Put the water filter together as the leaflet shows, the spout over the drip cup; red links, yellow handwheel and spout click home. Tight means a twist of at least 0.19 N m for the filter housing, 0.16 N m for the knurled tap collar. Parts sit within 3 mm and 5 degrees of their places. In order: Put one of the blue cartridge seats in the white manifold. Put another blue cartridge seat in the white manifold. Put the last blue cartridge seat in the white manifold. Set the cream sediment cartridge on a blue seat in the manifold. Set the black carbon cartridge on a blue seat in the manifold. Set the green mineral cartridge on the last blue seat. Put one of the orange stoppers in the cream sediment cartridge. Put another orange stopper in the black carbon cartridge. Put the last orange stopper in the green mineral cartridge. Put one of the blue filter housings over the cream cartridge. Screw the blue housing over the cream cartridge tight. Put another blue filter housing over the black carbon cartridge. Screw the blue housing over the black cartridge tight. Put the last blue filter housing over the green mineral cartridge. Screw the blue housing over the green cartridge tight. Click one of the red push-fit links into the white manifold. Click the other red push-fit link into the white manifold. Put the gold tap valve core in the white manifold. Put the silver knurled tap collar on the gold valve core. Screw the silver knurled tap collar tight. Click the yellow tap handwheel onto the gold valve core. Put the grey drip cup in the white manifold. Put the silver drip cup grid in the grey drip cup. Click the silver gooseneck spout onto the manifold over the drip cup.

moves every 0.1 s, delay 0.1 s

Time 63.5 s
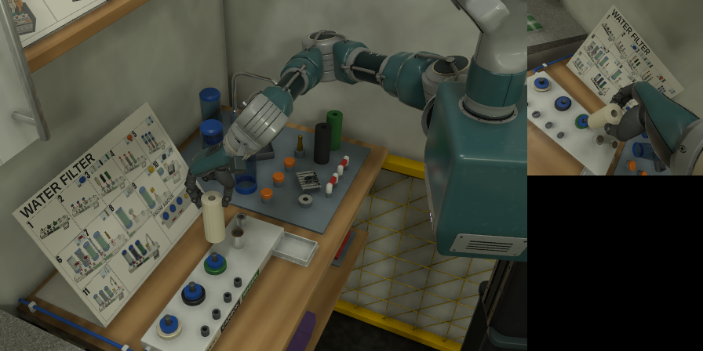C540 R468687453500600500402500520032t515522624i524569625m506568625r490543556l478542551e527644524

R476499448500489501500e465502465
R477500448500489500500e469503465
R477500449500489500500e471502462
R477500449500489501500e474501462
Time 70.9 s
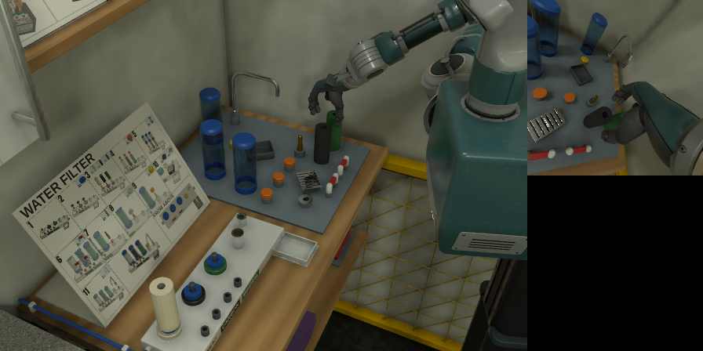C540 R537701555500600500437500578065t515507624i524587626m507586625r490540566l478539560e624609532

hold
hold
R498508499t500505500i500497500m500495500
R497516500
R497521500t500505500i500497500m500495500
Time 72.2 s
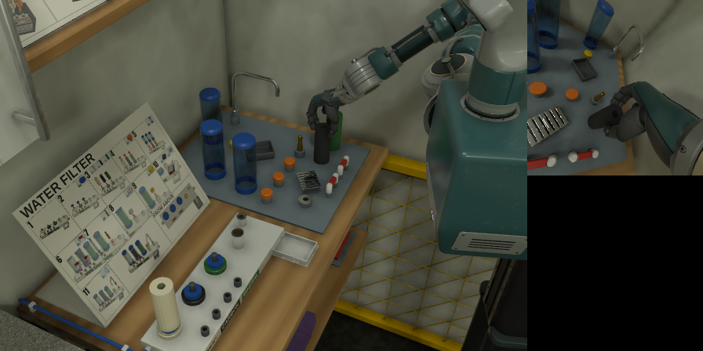C540 R536711556500600500437500577039t515519625i524574626m507572626r490540566l478539560e619614536

Rt499500500i500493500m500500499
Rt500506499i499496499m500497499
Rt501518496i499492497m499492497r500500497l501501498
Rt502523495i499491497m499490497
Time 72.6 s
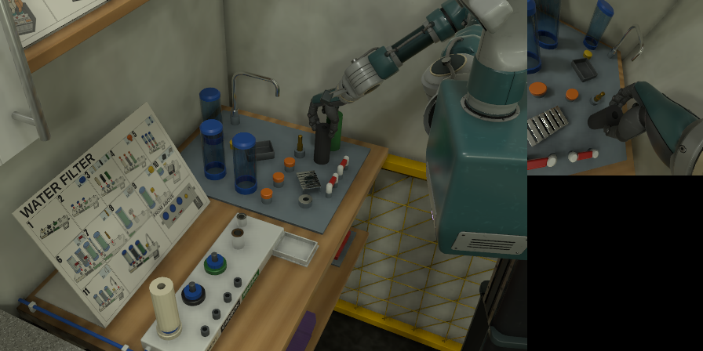C540 R536711556500600500437500577037t515518625i524569626m507570625r490540566l478539560e619614536

Rt502521495r500500497l501500497
Rt502521495i498490498m500489497r500500497l501500497
Rr500500497
R500497498t501522494i498489497m500488496r500500497l500500498
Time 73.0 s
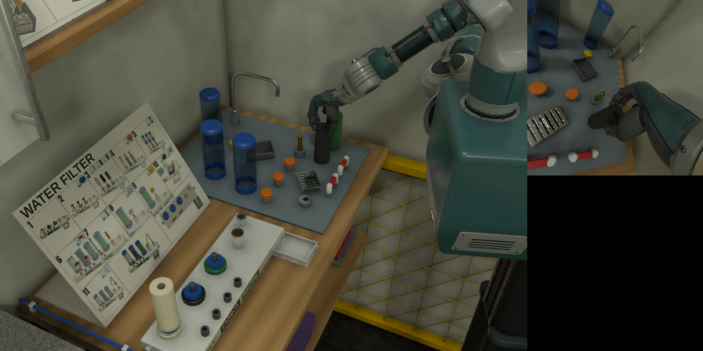C540 R536711556500600500437500577033t516521624i524569625m506569625r490540562l479539556e619614536

R500487498r500500497l500500498e506498496
R499476496t501523494l500500498
R492467486501496500500i499489497r500501497l500501498
R484465474501492500500t502525493i499488497m500487495l500501498
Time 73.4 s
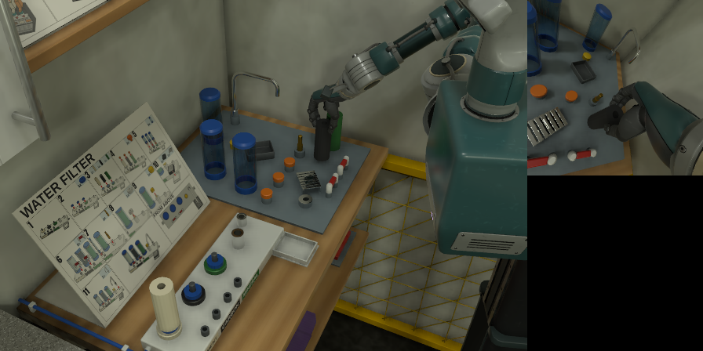C540 R536707555500600500437500578033t516521624i524569625m506569625r490540559l479540554e621612535

R476475462500489499500t502528492i498487497m500486495
R471487455500487499500t502529491i498486496m500485494r499501499l500501499
R469495452500486500500l500501499
R469496452500486500500r500502499
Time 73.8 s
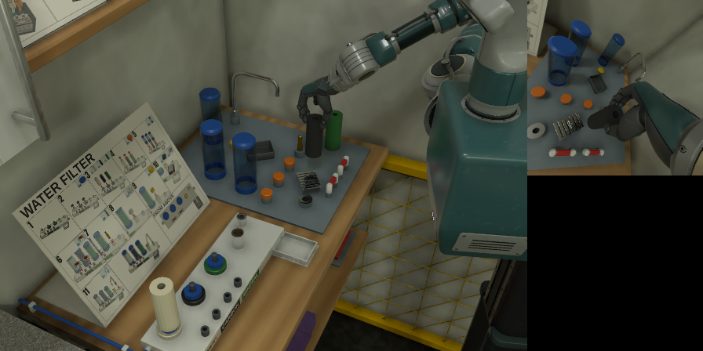C540 R525696539500600501425500566033t516521624i524569625m506569625r490541557l478541552e616613537

R470496452499486500500
R470495451499486500500
R470495451500486500500
R469495451500486500500
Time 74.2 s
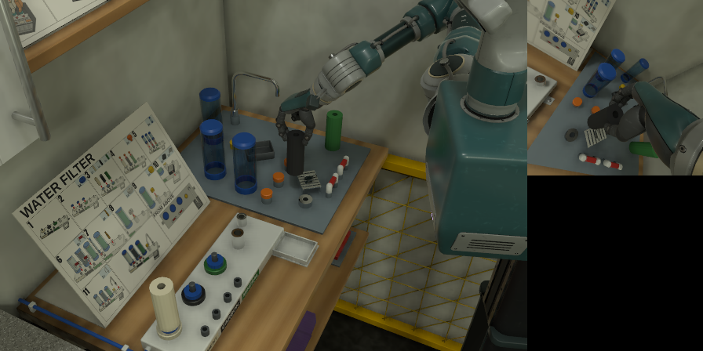C540 R514695521500600500414500551033t516521624i525568625m507569625r490543556l478541551e606618542

R469495452500486501500
R470495452500485501500
R471496452500485500500
R471495452500486500500
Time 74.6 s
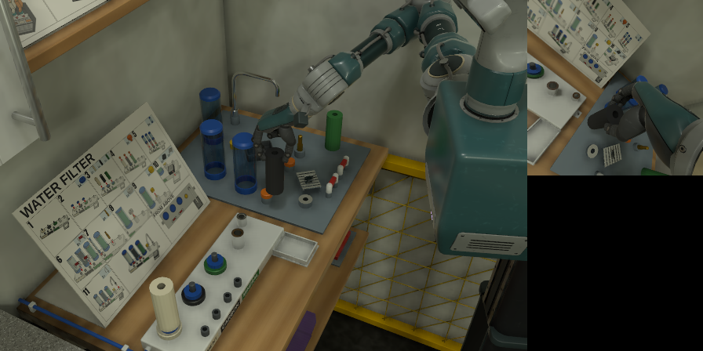C540 R499693498500600500404500529033t516521624i525568625m507569625r490543556l478541551e581631546

R470495452500486500500e447520494
R470495451500486501500e447515491
R470495451500486501500
R471495452500486500500
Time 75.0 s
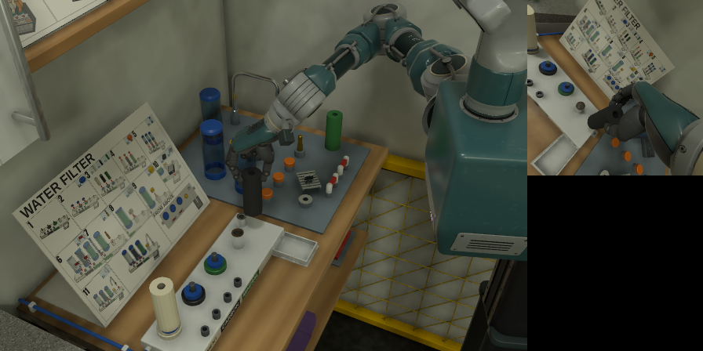C540 R486691478500600500400500510033t516521624i525568625m507569625r490543556l478541551e558639542

R471494452500486500500
R471495452500486501500
R471495452499486501500e456506474
R471495452499486500500e458502473
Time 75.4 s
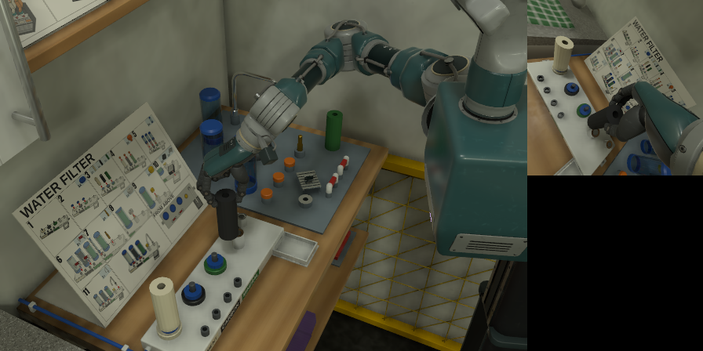C540 R474690458500600501401500489033t516521624i525568625m507569625r490543556l478541551e537643532

R471494453500486500500
R473496455500487501500
R479501464500490501500
R486508474500493501500
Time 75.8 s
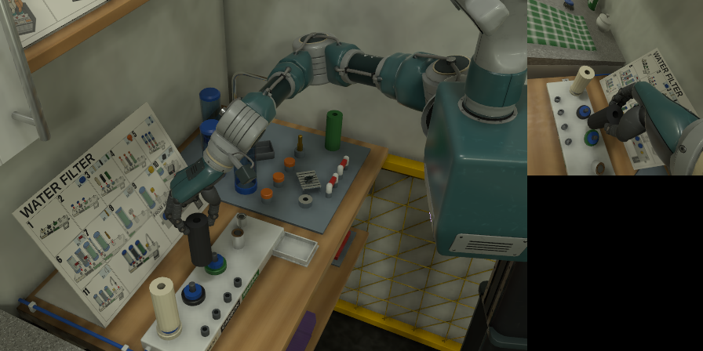C540 R463688441501600501404501472033t516521624i525568625m507569625r490543556l478541551e525644522

R493511487499496501500
R499511495
R502507499
hold
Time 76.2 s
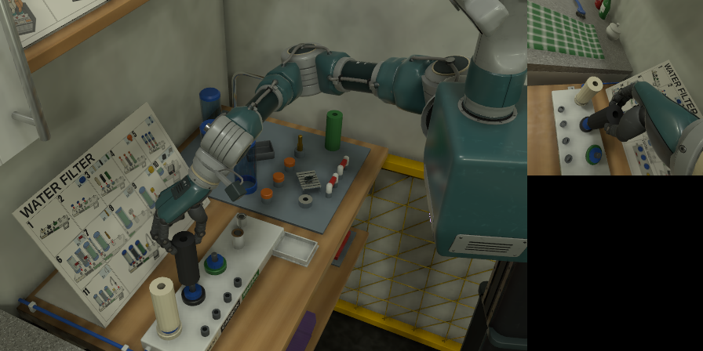C540 R459693434500600500406500465033t516521624i525568625m507569625r490543556l478541551e521647517

hold
hold
R501499499
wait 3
R501499499501500500500
hold
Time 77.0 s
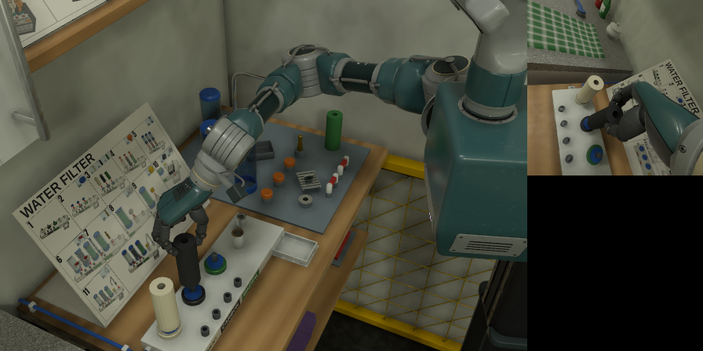C540 R459693435500600500406500465033t516521624i525568625m507569625r490543556l478541551e521647517

hold
R503504497
R504508496501500500500t503528491i497486496
R503509497
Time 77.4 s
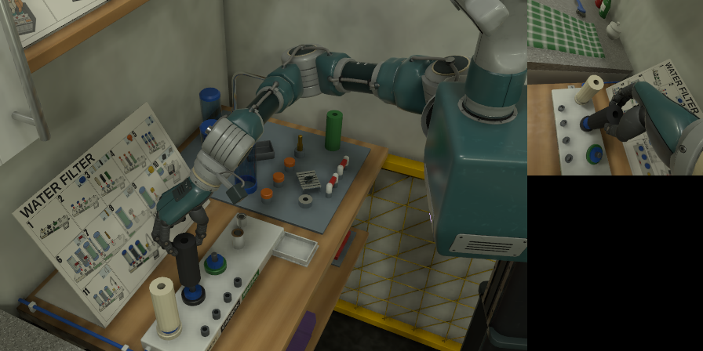C540 R459693434500600501406500465033t516521624i525568625m507569625r490543556l478541551e521647517

R501508498
R501509499501500500500
R501510498e500501500
R501509498
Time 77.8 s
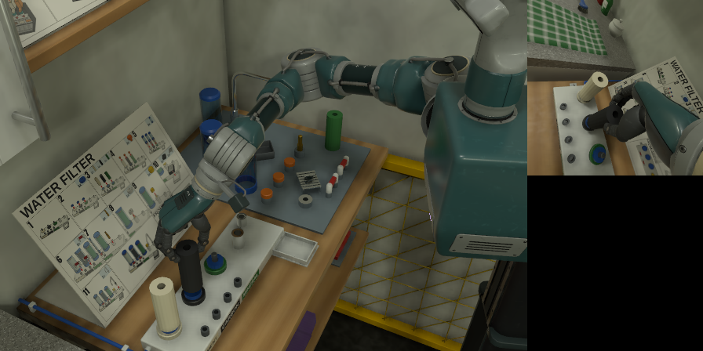C540 R460698434500600502406501465033t516521624i524569625m507569625r490543556l478541551e521649516

R501507499
R501504500
hold
R501500499
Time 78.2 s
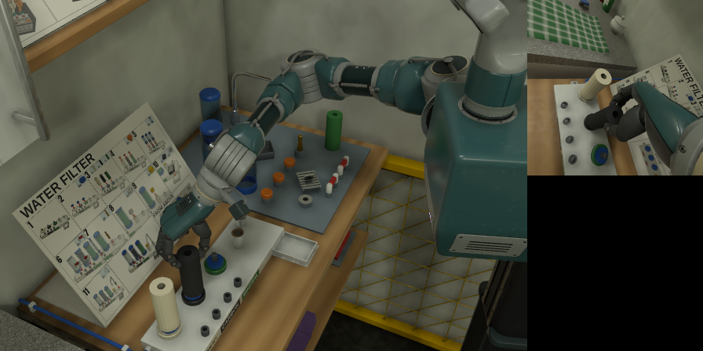C540 R460701434500600502406501465033t516521624i524569625m507569625r490543556l478541551e521650516

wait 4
R501500498
hold
hold
hold
R501501499500501500500t500515497i499493498m500492497
R501500499500502500500t499500500i500499500m500499500
Rt500499500i500501500m500501500
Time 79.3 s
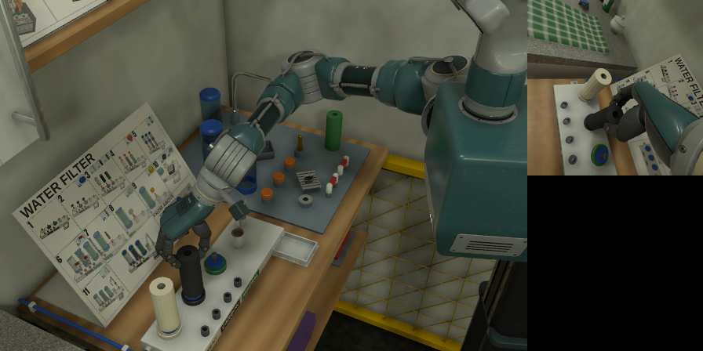C540 R460701434500600502406501466033t516521624i524569625m507569625r490543556l478541551e521650516

R501498499500501500500t500499500i500502500m500502500
R501489499t501499500i500503500m500502500
R502478500t501498500i500503500m500503500
R507471508500501500500t500493500i500509500m500508500r500500503l500500502
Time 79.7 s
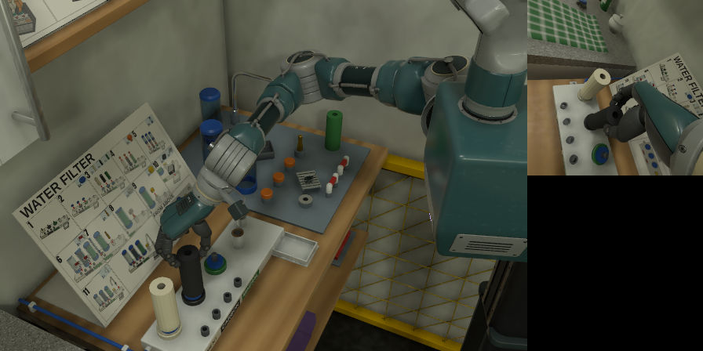C540 R460698434500600502406501467039t516518624i524572625m507572625r490543556l478541551e520648516

R514472519500503500500t499489500i500513500m500513500r500499504l500499503
R522482532500506500500i500512500m500512500r500498507l501498506
R528494541500510500500e534492531
R530501545500511500500r499501503l500500503e540494531
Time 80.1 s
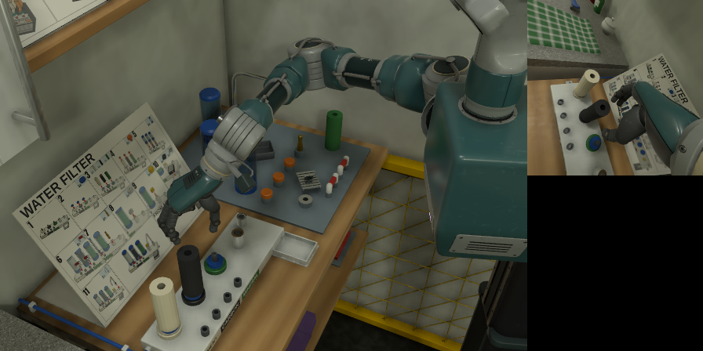C540 R466689444500600501404501473062t515508624i524585626m507585625r490541562l479540556e530644526

R531503545500511499500r500500502l500500502e544493530
R531503544500511499500r500500502l500500502e547492528
R531502544500512500500r500499502e550490525
R530501545501512500500e552489522
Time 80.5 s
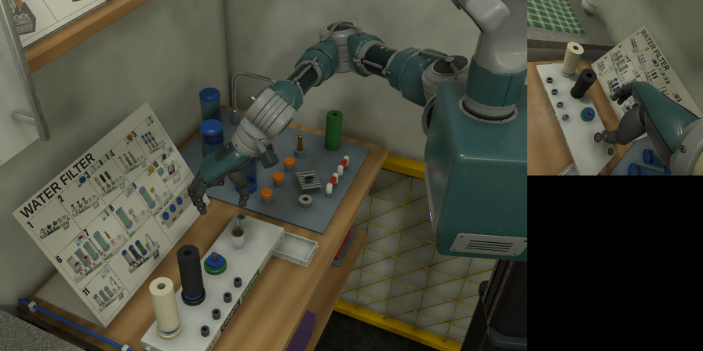C540 R477690461501600501401501488065t515507624i524586626m507586625r490541565l478540558e544642536

R530502545501511499500r500499501e554486519
R530502545500511499500e557481516
R531502545500512500500
R531502545500512500500
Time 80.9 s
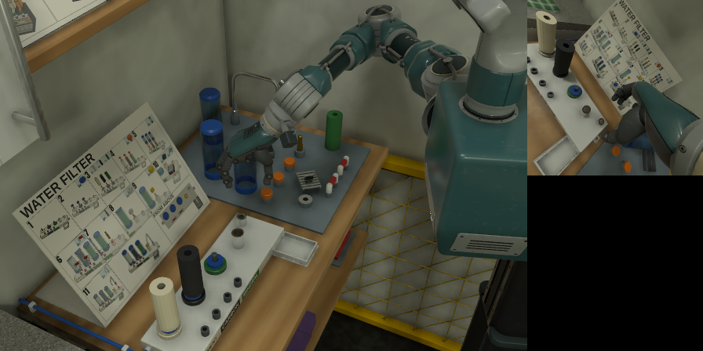C540 R491691484501600501400501507065t515507624i524586626m507586625r490540566l478540559e573633545

R530502544500511500500
R530501545500511500500
R530502545500512500500
R530502545500512500500
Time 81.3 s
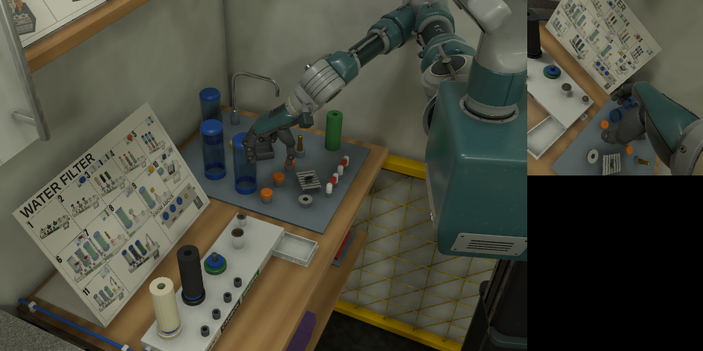C540 R504692504500600500403500523065t515507624i524586626m507586625r490540566l479540559e596624544

R530502545500511500500
R531502546500511500500
R530502545500512500500e539482483
R530501545500512500500e534485482
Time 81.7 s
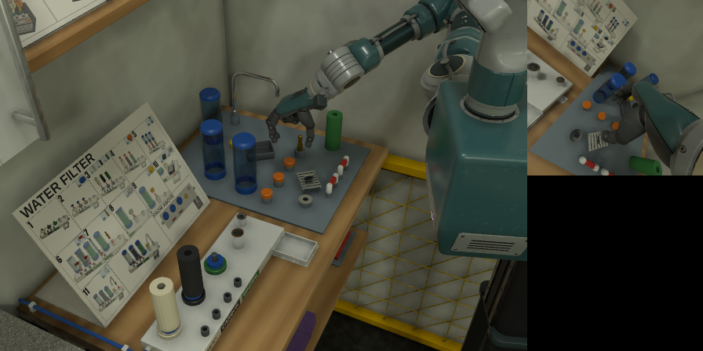C540 R516693523500600500408500539065t515507624i524586626m507586625r490540566l479540559e614614538

R529501545500511500500e529485483
R530502546501511500500e525485483
R530502546501512500500e519487485
R530502545500512500500e515488487
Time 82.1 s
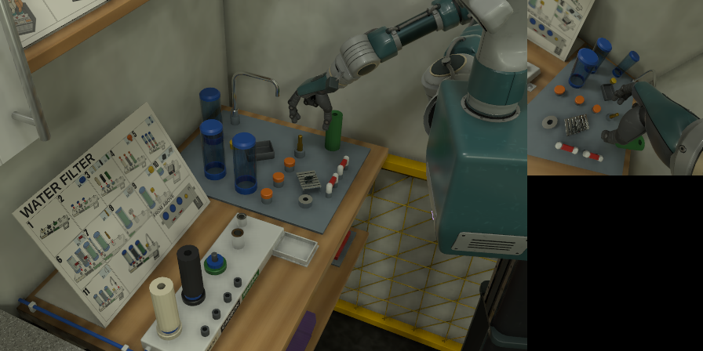C540 R527693541500600500415500552065t515507624i524586626m507586625r490540566l479540559e623610533

R529502545500512500500e511489490
R528502545500511500500e508490492
R527503542500510500500e504494495
R521508532501508500500
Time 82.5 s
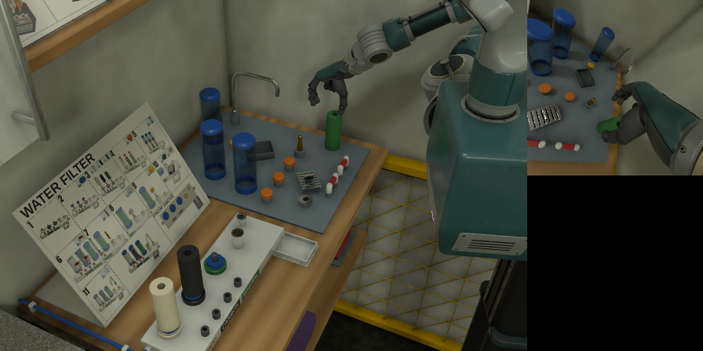C540 R541694563500600499426500567065t515507624i524586626m507586625r490540566l479540559e629604528

R513514519501506500500
R505515508
R501512502
R500507499
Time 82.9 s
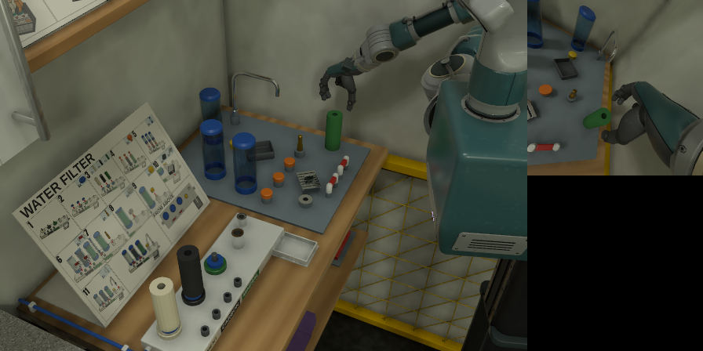C540 R546700570500600500431500572065t515507624i524586626m507586625r490540566l479540559e629607529

R499502498
hold
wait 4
R498499499
hold
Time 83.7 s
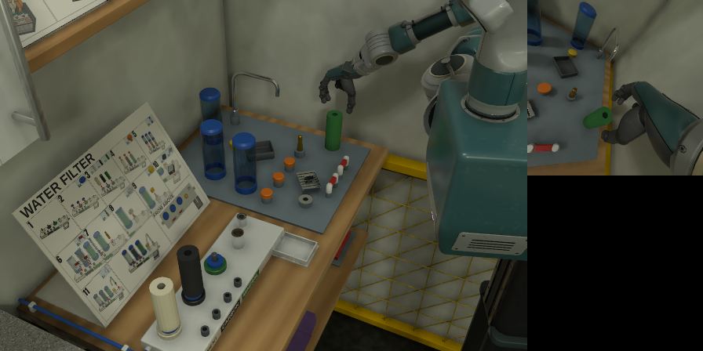C540 R546701570500600500431500572065t515507624i524586626m507586625r490540566l479540559e629607529

hold
hold
R499509499t500506500i499496500m500495500
R497517499
